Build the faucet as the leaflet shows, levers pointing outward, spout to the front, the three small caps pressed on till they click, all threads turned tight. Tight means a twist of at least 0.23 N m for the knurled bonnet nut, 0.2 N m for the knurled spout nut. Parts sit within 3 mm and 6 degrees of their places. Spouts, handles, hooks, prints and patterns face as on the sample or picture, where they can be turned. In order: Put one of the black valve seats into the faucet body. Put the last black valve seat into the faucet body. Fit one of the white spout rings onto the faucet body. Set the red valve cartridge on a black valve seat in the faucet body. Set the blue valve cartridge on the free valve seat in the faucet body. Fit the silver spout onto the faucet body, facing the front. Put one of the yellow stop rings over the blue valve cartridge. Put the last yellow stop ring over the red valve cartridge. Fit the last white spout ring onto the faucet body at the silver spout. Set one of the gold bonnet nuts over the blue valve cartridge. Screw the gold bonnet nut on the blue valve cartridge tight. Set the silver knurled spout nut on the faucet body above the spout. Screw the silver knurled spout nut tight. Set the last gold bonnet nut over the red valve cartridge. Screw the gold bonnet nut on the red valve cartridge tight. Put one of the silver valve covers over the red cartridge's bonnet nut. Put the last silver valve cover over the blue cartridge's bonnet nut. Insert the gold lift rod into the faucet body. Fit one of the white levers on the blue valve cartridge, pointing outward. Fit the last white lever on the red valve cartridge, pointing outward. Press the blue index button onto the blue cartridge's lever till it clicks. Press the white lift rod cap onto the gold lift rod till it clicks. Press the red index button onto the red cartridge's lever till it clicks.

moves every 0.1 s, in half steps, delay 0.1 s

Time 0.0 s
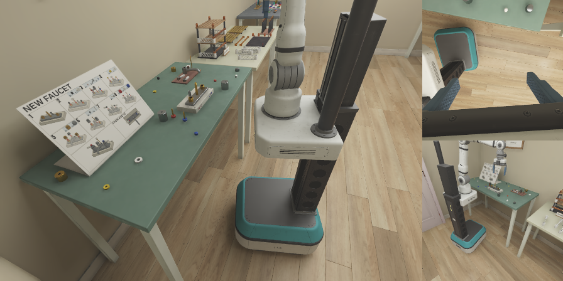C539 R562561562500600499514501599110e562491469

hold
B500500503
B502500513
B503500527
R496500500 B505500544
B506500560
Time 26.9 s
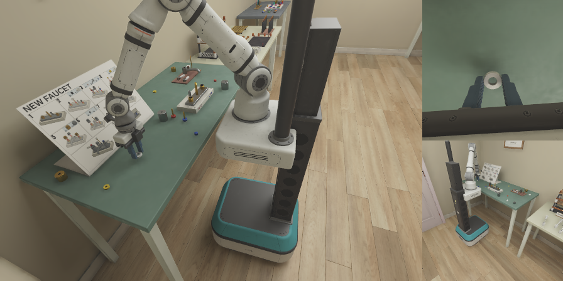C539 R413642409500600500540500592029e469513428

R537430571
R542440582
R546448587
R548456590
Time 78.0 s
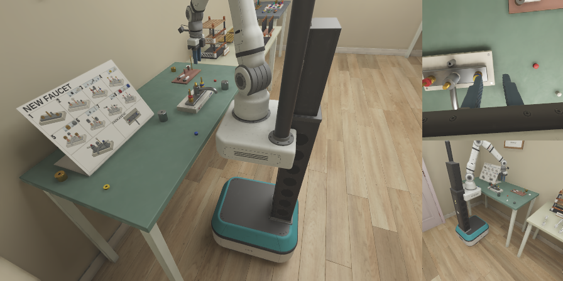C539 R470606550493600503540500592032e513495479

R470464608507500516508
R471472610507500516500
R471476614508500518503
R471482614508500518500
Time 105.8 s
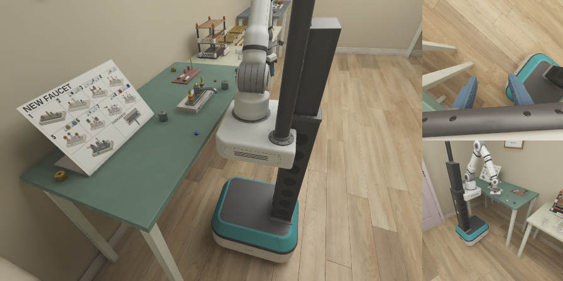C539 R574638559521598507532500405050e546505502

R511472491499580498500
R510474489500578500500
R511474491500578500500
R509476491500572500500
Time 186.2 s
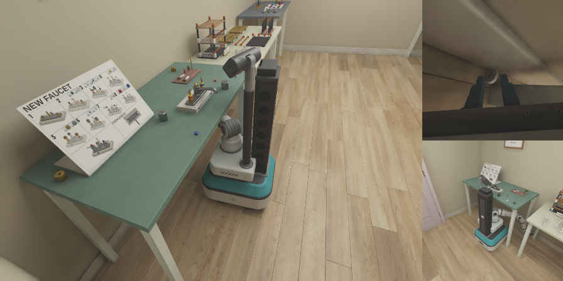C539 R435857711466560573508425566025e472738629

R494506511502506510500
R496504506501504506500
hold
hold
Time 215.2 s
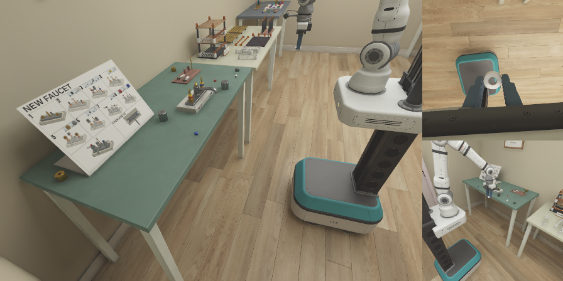C539 R609603558500600500535500594029e660491499

B516501546
R497500499 B519501557
B522502567
B525502576
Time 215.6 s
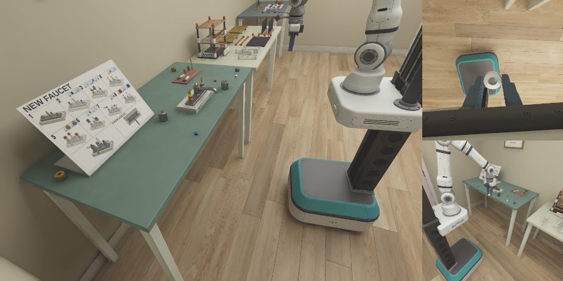C539 R595603553500600500526500596029e652491499

B529503586
R499500498 B532504593
B533504600
B534505605
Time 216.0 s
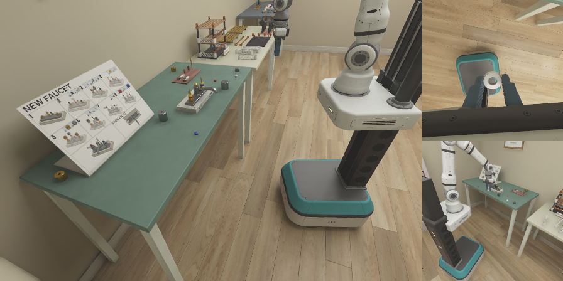C539 R576603541500600500511500599029e639491496

B537508607
B538508606
R499500498 B536506606
B540511602
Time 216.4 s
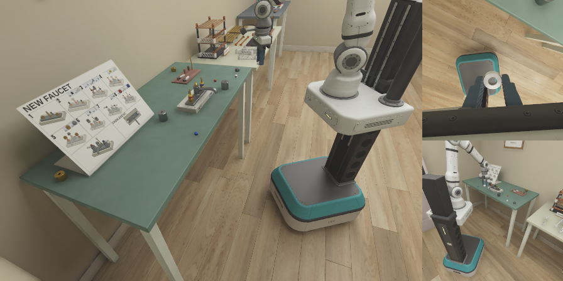C539 R549603515500600501486499599029e623491489

B541513594
B536506584
B537510583
R499500498 B537514573
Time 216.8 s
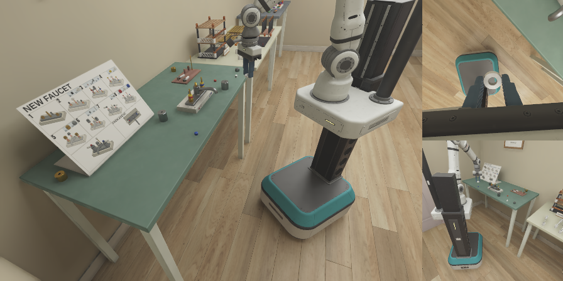C539 R529603479500600499455500589029e607491476

B533510572
B532511573
B532516563
B527514562
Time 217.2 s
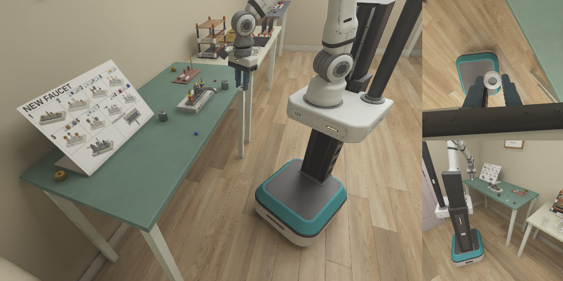C539 R519603447500600499437501578029e596491462

B523513558
B522517545
B518518539
B512516534
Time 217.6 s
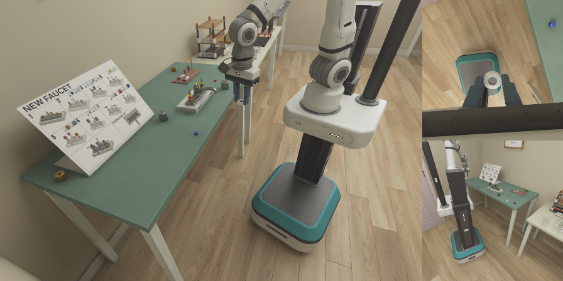C539 R516603422500600500426500567029e590491450

R499498512 B510519522
R500500500 B506520512
B502519504
B498519499
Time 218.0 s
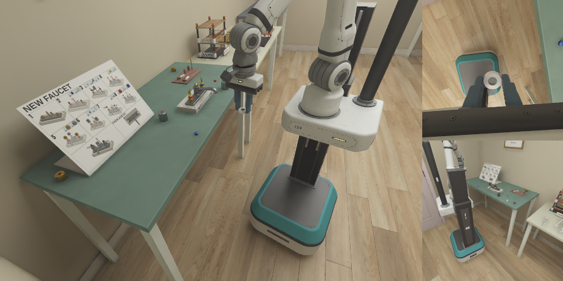C539 R516603412500600501421500561029e587491443

B499520494
B502519485
B505519474
R498500501 B508519459
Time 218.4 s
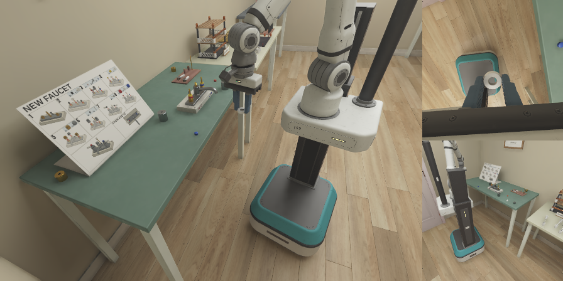C539 R515603411500600500421500561029e586491442

B512518441
R498500501 B516517424
B519516408
R499500503 B521515396
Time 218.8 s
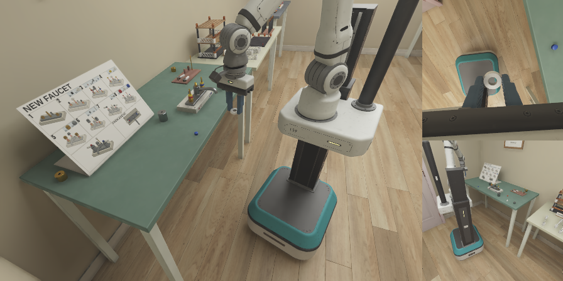C539 R509603411500600500424500565029e581491438

R501500502500502500500 B523513386
B526511376
R498500501 B528509368
B530507360
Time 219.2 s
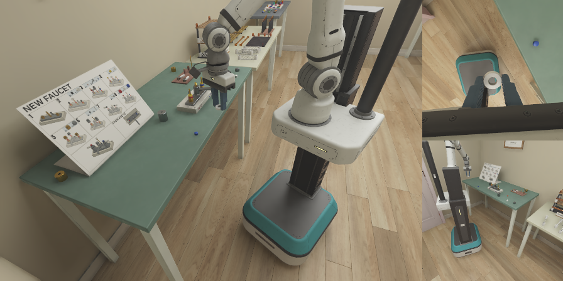C539 R494603421500600500438500578029e572491435

B532505355
R501500502 B535502350
B536499345
B536498341
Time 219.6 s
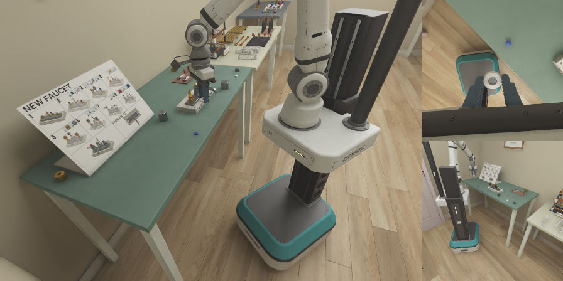C539 R480603437500600500456500590029e559491433

B537495343
B539490354
B538491366
B534493376
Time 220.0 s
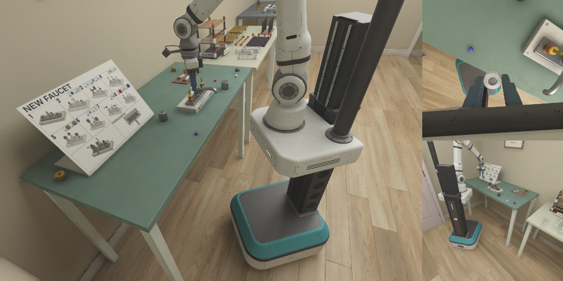C539 R469604464500600500486500599029e545491436

B537487391
R493504508 B537484410
B531491427
R510492484 B528489435
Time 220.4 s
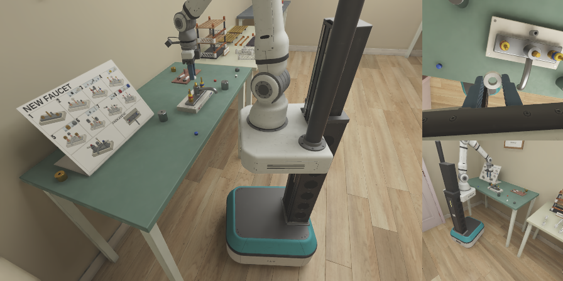C539 R469604493501600499517501599029e532491443

R499498498 B527484452
B521486454
R503496492 B517486455
B515483468
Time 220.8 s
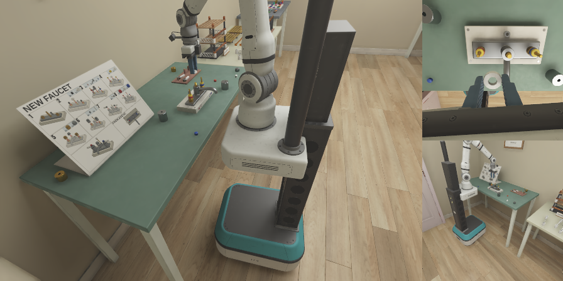C539 R469603506500600500533500595029e522491448

B511482474
B507483480
R501496493500498500500 B504482487
R500500500500498500500 B502481493
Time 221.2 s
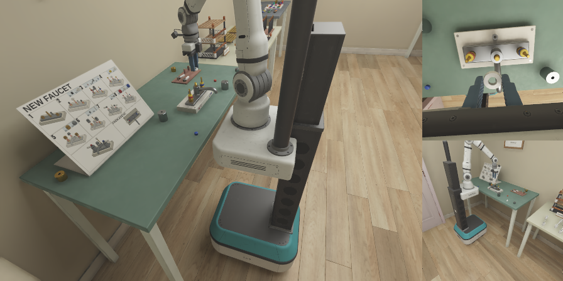C539 R470603512500600500539500592029e518491452

hold
hold
hold
hold
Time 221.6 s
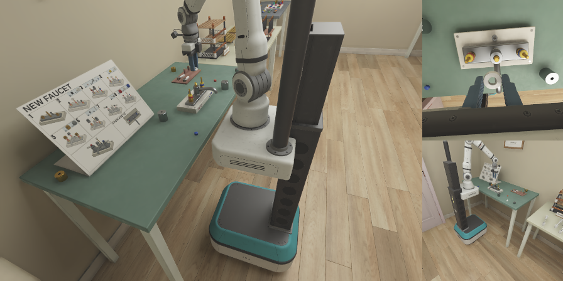C539 R469603513500600500539500592029e517491452

hold
hold
R500504504 B500500500
R495514509
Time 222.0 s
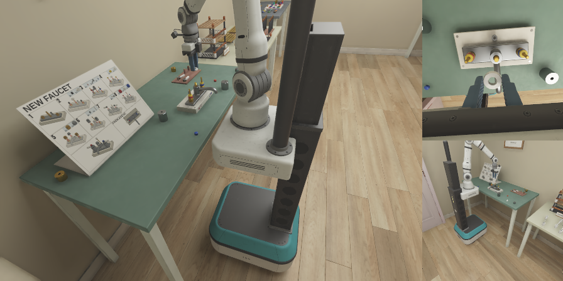C539 R469603513500600500539500592029e517491452

R492534512
R492552512500502500500
R496560511
R499558507
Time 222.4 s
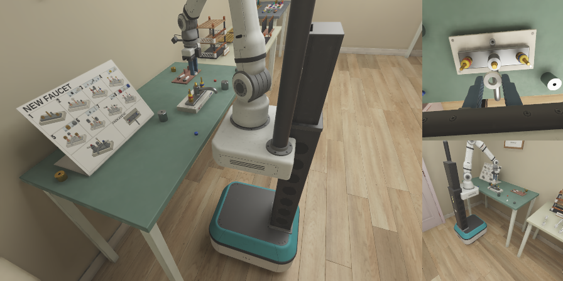C539 R468611515500600500539500592029e513492457

R499546503
R500530500
R500514500
hold
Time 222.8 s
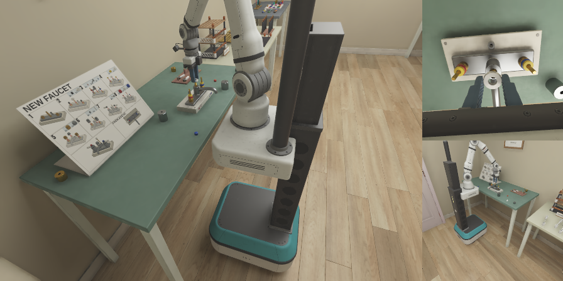C539 R468620516500600500540500592029e509494463

hold
hold
R500506500
R501516502
R499526503
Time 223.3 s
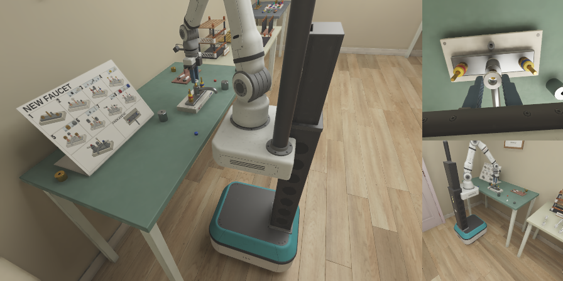C539 R468621516500600500540500592029e508495463

R499528503
R500526500
R500520500
hold
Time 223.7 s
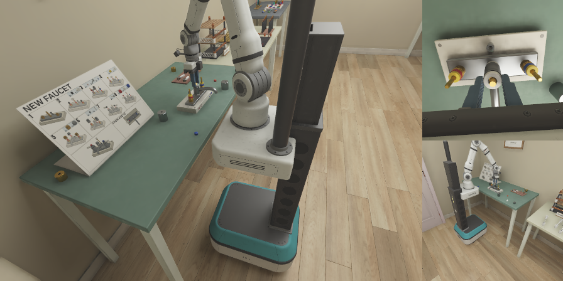C539 R468626516500600500540500592029e505496467

R500504500
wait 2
R500500500500500500512
hold
R500498500
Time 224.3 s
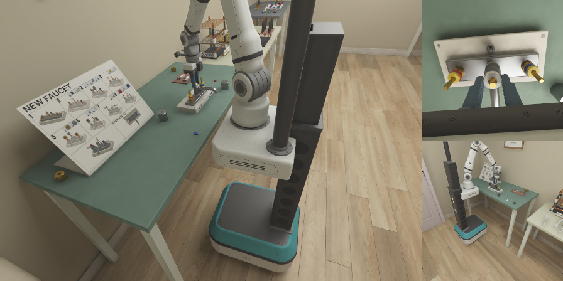C539 R468626516500600500539500592030e505496468

hold
hold
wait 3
R501482502
R499464507
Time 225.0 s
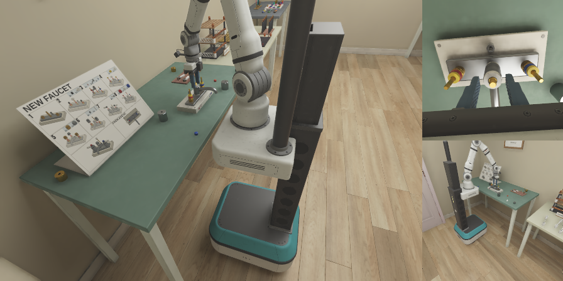C539 R468626516500600500539500592041e505496467

R489446529499490498500
R477442556499478494500
R465452584498466490500
R461468599497456488503
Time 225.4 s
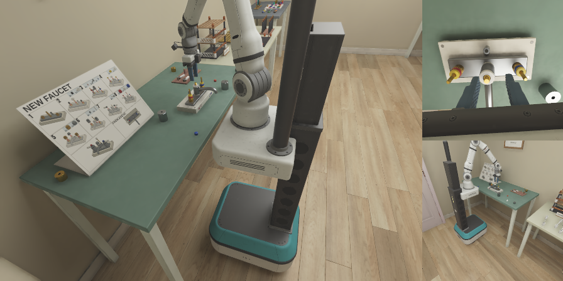C539 R465617522501600500533500594041e507496466

R460480606498448486500
R460488610502442484505
R460494610503438483500
R458498611504434480503
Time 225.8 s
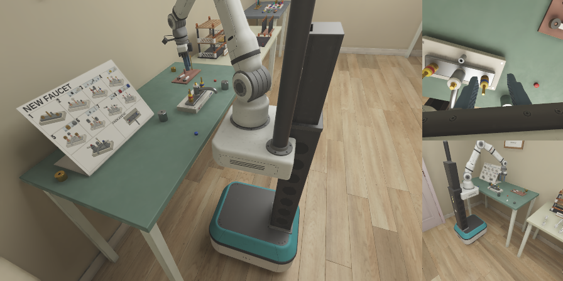C539 R457612543511599500498500600046e498503479

R458502611507432481500
R458506611510430482503
R460508610510428484500
R458510611513428485503
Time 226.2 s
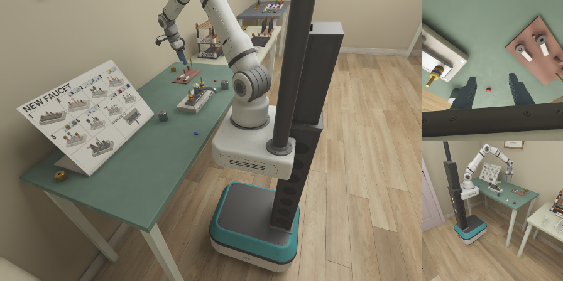C539 R449612566521597511452500588052e487514491

R454514611516428486500
R454516611517430488500
R452520612518430492500
R453524614519432494500
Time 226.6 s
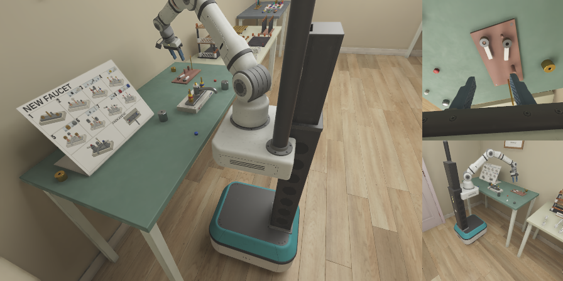C539 R440615588520593530415501553055e480526501

R450528613520436495500
R448532609519440498500
R451540606515446500500
R455546599514452502500
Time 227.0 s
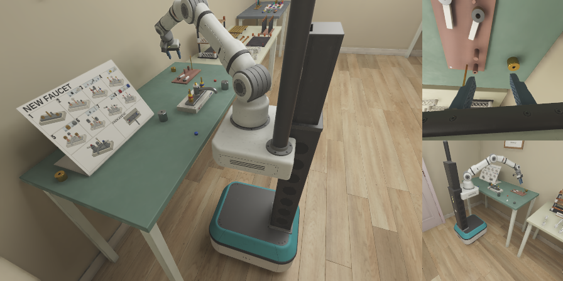C539 R430621611506588547401501511055e477540510

R458558587512462503500
R468562569510474502500
R480556542
R489540520
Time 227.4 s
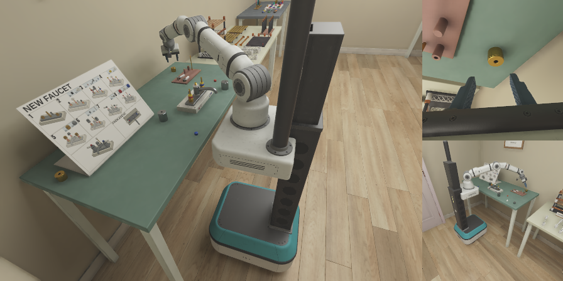C539 R422631627492585553401500485055e475561520

R496520506
R500506500501498502500
R500500500
hold
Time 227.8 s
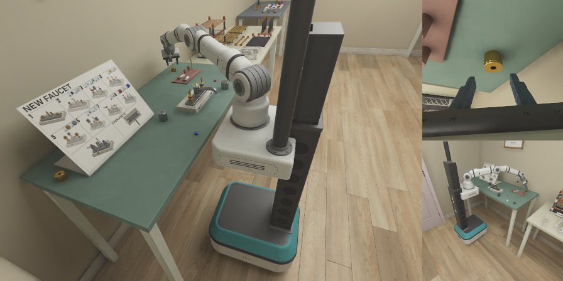C539 R420638631490584554402500481055e474569522

hold
R498512501500500500493
R496524502500500500492
R496536502
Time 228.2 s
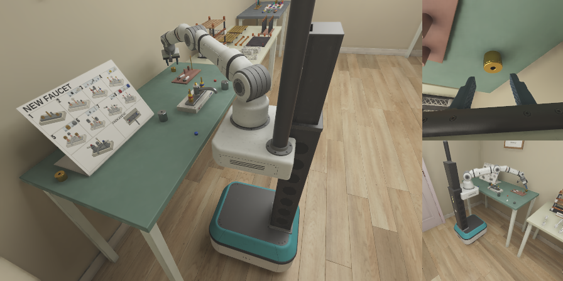C539 R420639631490584554402500481055e474569522

R496538502
R499532503
R500526500500500500480
R500516500
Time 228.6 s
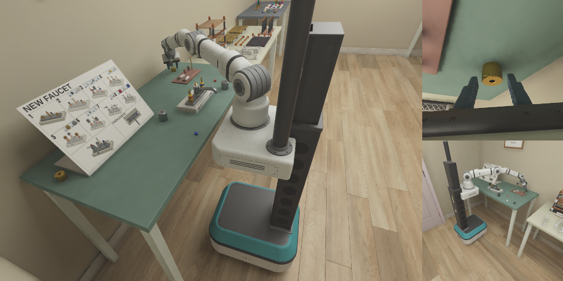C539 R419645632490584553402500481047e474575523

R500506500
R500504500
hold
hold
R501488497
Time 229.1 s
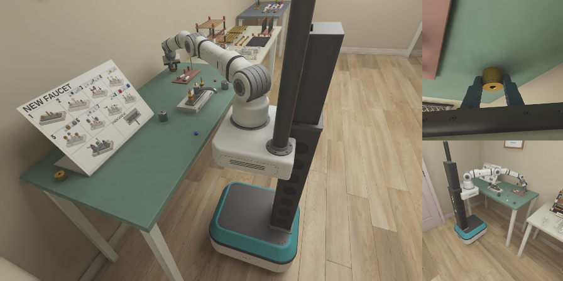C539 R419648632490584554402500481033e474576523

R504468494
R511440480500502500500
R521422464500504500500
R532420444500506500500
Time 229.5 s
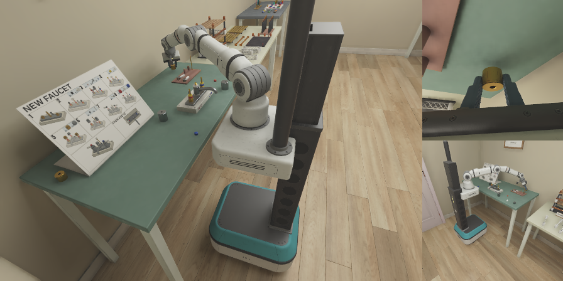C539 R421640629490584554402500482033e474568522

R541428426500506500500
R545438416500506500500
R548444412500508500500
R550454412499508498500
